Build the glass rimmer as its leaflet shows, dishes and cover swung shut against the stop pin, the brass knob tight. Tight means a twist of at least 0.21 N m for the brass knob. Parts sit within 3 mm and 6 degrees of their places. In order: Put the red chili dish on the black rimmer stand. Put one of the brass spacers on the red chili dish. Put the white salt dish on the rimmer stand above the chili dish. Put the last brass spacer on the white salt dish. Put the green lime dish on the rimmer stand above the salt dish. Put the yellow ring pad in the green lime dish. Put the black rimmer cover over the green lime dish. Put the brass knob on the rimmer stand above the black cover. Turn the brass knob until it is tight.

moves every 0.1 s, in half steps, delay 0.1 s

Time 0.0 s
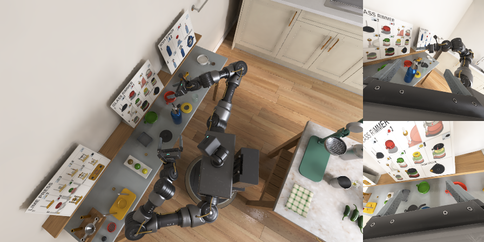C567 R457785427417555509526524594110e569755446 L463756333499518598598480505110e423757221

hold
R500496500 L500496500
R500486500e500486500 L500486500e500486500
R500472500e500472500 L500472500e500472500
R502458499e500458500 L502458499e500458500
R502448499e500450500 L502448499e502450499
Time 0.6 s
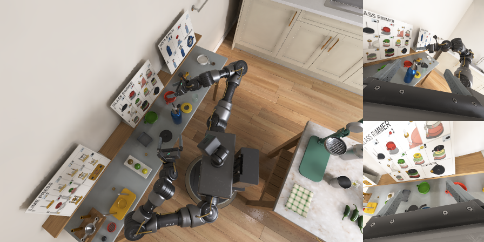C567 R456782427417555509526524594110e569753446 L463753333499518598598480505110e423754221

R502442499e501444497 L502442499e502444499
R500442500e501444497 L500442500e502444499
R500448500e500448500 L500448500e500450500
R500448500e500450500 L500448500e500450500
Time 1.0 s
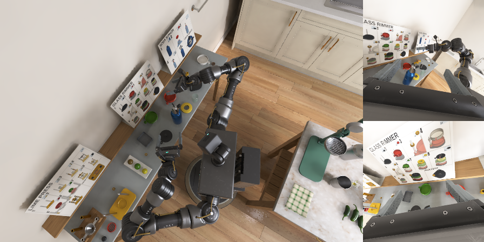C567 R457772427417555509526524594110e569742446 L464743333499518598598480505110e424744221

R500450500e500452500 L500450500e500452500
R500450500e500452500 L500452500e500452500
R500454500e498454501 L499456498e500454500
R499452498e498452501 L499452498e500452500
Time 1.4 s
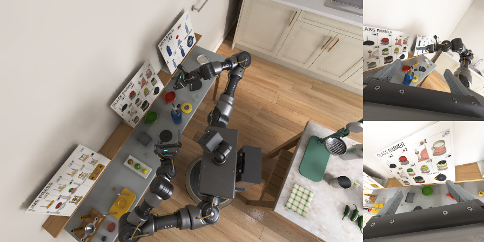C567 R457762427417555509526524594110e570733446 L463733333499518598598480505110e424734221

R499454498e498452501 L500452500e500452500
R500454500e500452500 L500452500e500452500
R500452500e500452500 L502452499e500452500
R500454500e500454500 L502456499e498456501
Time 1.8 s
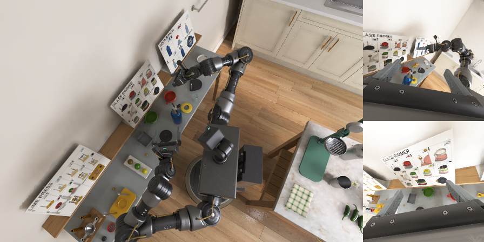C567 R457753427417555509526524594110e569724446 L463724333499518598598480505110e424725221

R500466500e498462504 L502468499e497464502
R500482500 L500482500
hold
hold
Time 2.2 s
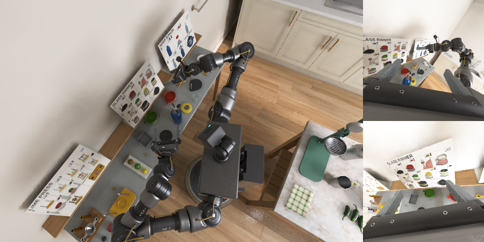C567 R457746427417555509526524594110e569716446 L464717333499518598598480505110e423718221

hold
hold
hold
R497528507501492494460
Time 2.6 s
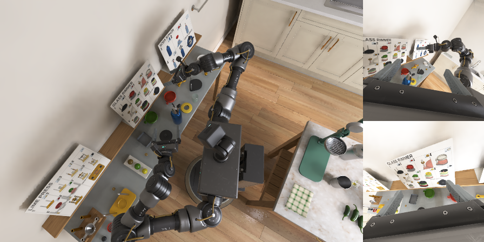C567 R457746427417555509526524594110e569717446 L464717333499518598598480505110e423718221

R491560515504482488460
R486594526505474482460
R484610534508470479460
R485622536509466477460
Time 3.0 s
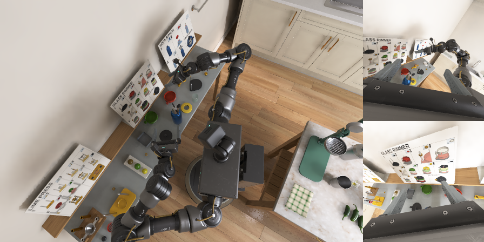C567 R455759430421562501516519597081e567723449 L464717333499518598598480505110e423718221

R484624534511466476460
R484626534512466478462
R485626536514464477500
R484626538515464479500
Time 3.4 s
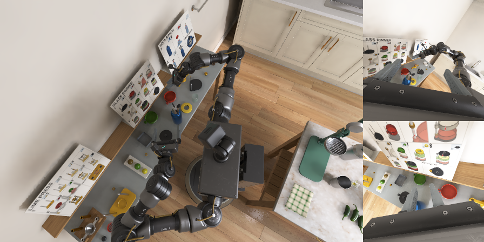C567 R451783437433573489496511599024e561730453 L464717333499518598598480505110e423718221

R487624539516466480500
R487614536515468483500
R489598531515472486500
R491576523512478490500
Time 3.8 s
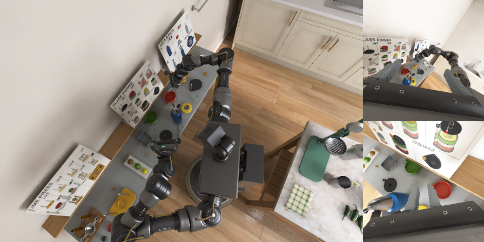C567 R449806444446582482474504597022e549740457 L463717334499518598598480505110e423718221

R494554516509484492500
R496530509506492494500
hold
R500500500
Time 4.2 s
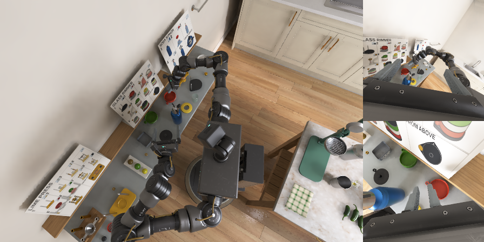C567 R447816447452586481465501594022e542748458 L463717333499518598598480505110e423718221

hold
hold
hold
B500500499
B498500491
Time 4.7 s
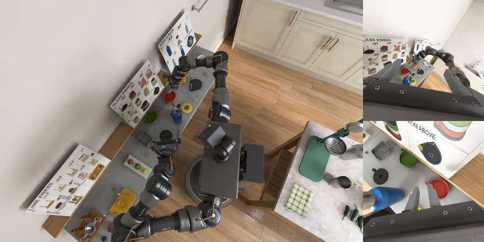C567 R447816447452586482465500594022e542748458 L464717333499518598598480505110e423718221

B495500476
R504498502 B492500458
B490501443
R508500505 L508498505 B488501434
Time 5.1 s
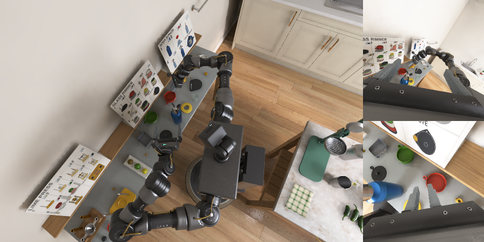C567 R458816452451586485471500596022e554748458 L467717337505518598598480499110e420718228

R506500501 B487501430
B487501432
B488501440
L498500497 B490500451
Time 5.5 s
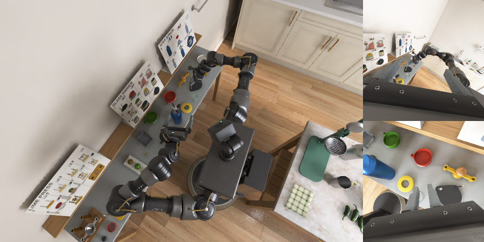C567 R497816464449586495490501600022e590748450 L483717350524519595596480480110e414718252

R496500498 B493500466
B497500482
R493500500
R492500498 L492500498
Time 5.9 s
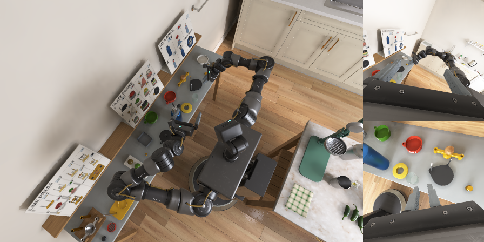C567 R518816467448586500501500600022e610748443 L492717355534519592593480469110e413718265

hold
hold
hold
hold
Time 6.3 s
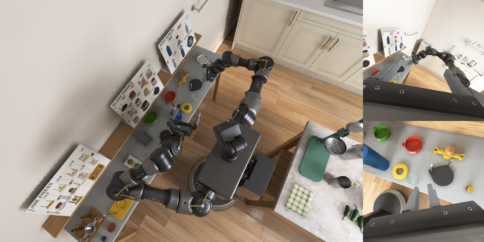C567 R517816467449586500501500600022e609748444 L491717355534518592593480469110e413718265

hold
hold
hold
hold
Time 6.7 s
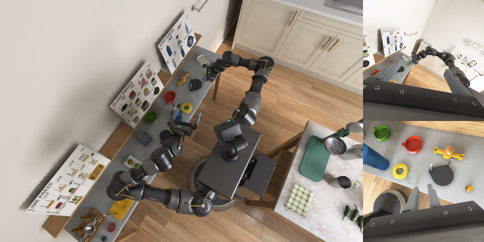C567 R517816467449586500501500600022e609748444 L491717355534518592593480469110e413718265

R470512490500498500500
R437524483500496500500
R400538473500494500500
R382546470500494500500
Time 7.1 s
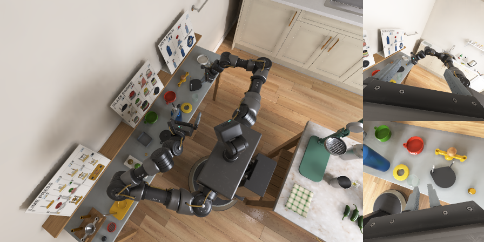C567 R512818465449586499500500600022e605753445 L491717355534518592593480469110e413718265

R372550465500494500500
R372550465500494500500
R370548464503494501500
R370548464503494501500
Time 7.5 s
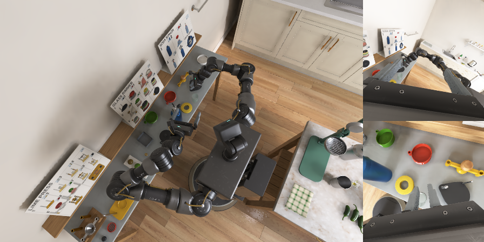C567 R489827460449586497496501600022e583769449 L491717355534518592593480470110e413718265

R372550465502494499500
R372550465500494500500
R380546467501494502500
R395540472501496502500
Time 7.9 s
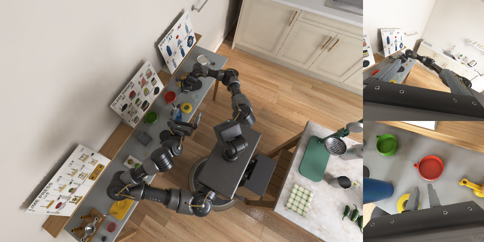C567 R464837453449586495491501600022e559779447 L491717355534518592593480470110e413718265

R415532478501496502500
R438524485
R467512493
hold
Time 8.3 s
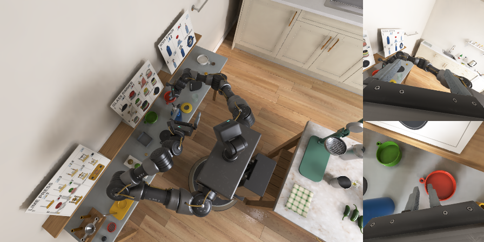C567 R446843448449586493488500599022e542783442 L491717355534518592593480470110e413718265

R500500500
hold
hold
hold
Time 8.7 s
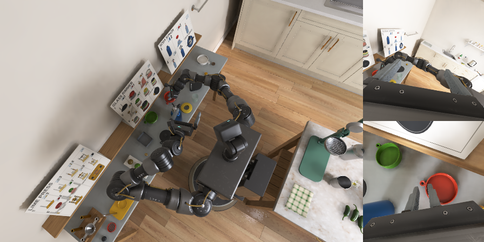C567 R445844448448585494488500599022e540783441 L491717355534518592593480469110e413718265

hold
R503524501
R506548501
R506564501501500497500
R503560501
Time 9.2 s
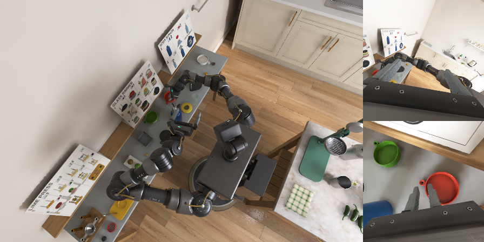C567 R445848448449586494488500599022e541785441 L491717355534518592593480469110e413718265

R503554501
R502544499
R502530499
R502522499
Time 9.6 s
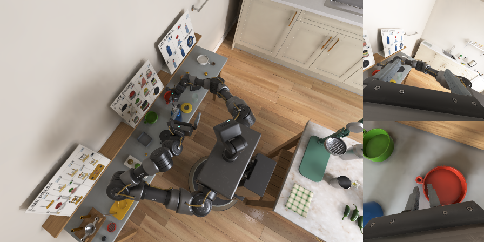C567 R445858448449586494488500599022e540789439 L491717355534518592593480470110e413718265

hold
R500504500
hold
R500500500500500500478
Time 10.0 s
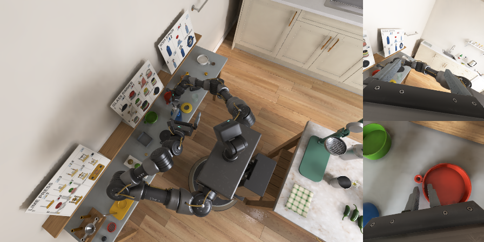C567 R446861448449586494488500599022e539790438 L491717355534518592593480469110e413718265

hold
hold
hold
hold
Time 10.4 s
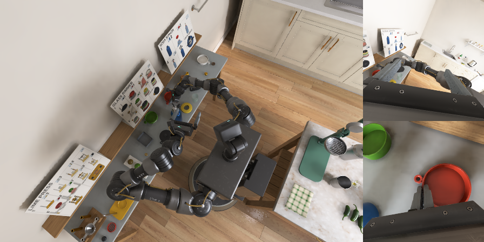C567 R446861448449586494488500599003e539790438 L491717355534518592593480469110e413718265

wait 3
R500478500
R504454502
R524430511501502502500
R549422518500504500500
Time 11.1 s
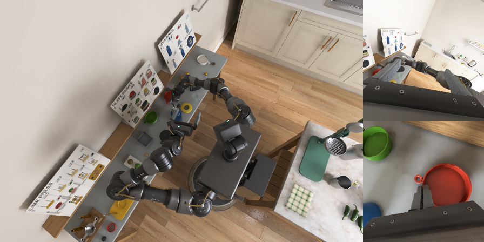C567 R446858448449586494488500599003e540789439 L491717355534518592593480469110e413718265

R573416530500506500500
R586414535498508501500
R595418542498512501500
R600426543499518498500
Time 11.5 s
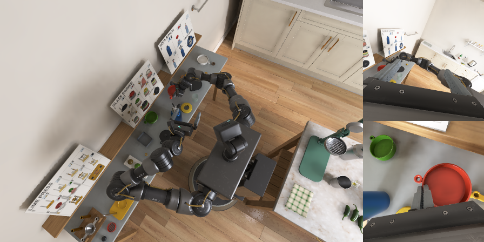C567 R458842453449586496492499600003e553782445 L491717355534518592593480469110e413718265

R605440547499530498500
R612458550500540500500
R617482554500536500500
R617502554500526500500
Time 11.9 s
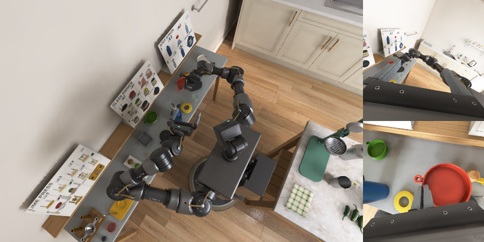C567 R478830462449586506511500599003e573774449 L491717355534518592593480469110e413718265

R608514550500516500500
R596518543500510500500
R575514533
R555510524500504500500
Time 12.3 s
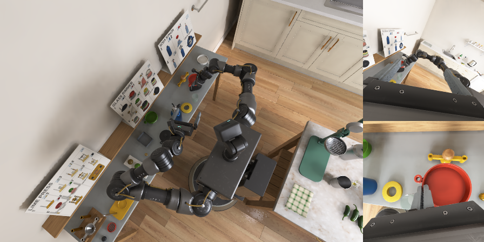C567 R498832472450586512524500597003e592767448 L491717355534518592593480469110e413718265

R530506514
hold
hold
hold
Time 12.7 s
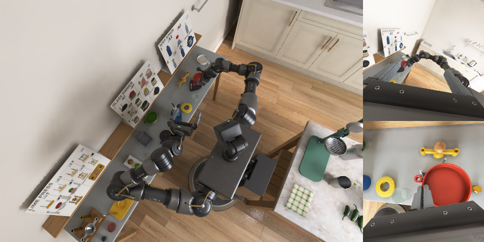C567 R506834475450586513525500597003e598763447 L491717355534518592593480469110e413718264

hold
hold
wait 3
R485500507
R472500515500498500500
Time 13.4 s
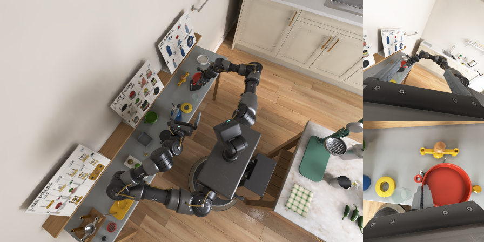C567 R506834475451586513525500597003e598763447 L491717355534518592593480469110e413718265

R466500517
R472500515
R484508508
R495514503
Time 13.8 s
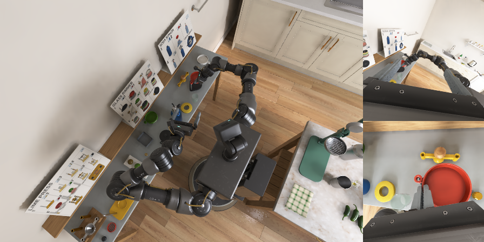C567 R500834478450586512525500597003e592767448 L491717355534518592593480470110e413718265

R502522499
R502526499
R500530500
R500536500
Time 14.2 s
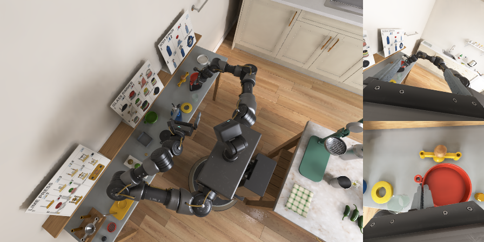C567 R500838478450586512525500597003e591769448 L491717355534518592593480469110e413718265

R500550500
R499560498
R500564500
R502558499
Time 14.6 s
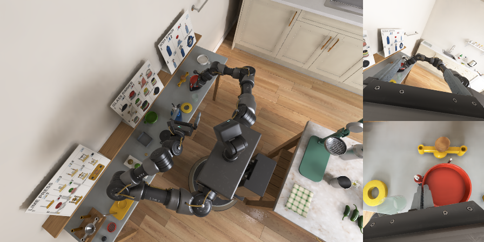C567 R500848478450586512525500597003e590773447 L491717355534518592593480469110e413718265

R500546500503494501500
R501532502503490501500
R499520503500488500500
R501514502
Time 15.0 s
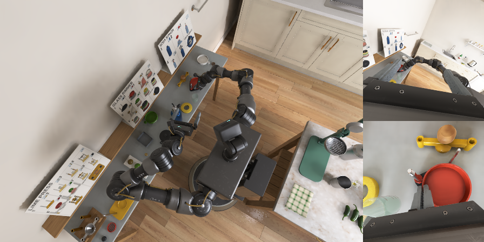C567 R500857479450586511520500598003e588778446 L491717355534518592593480470110e413718265

R500508500500496500500
hold
hold
R500502500
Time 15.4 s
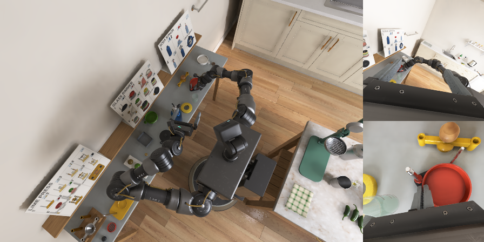C567 R500858479449586509518500598003e587778446 L491717355534518592593480469110e413718265

hold
R500502500500500500515
R500502500500500500511
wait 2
R502486499
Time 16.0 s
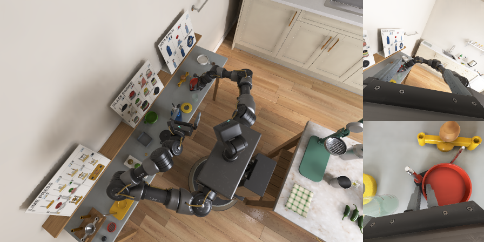C567 R500858479449586509518500598014e587779446 L491717355534518592593480469110e413718265

R501464497
R505438482499506498500
R510424456500516496500
R512420426498526494521
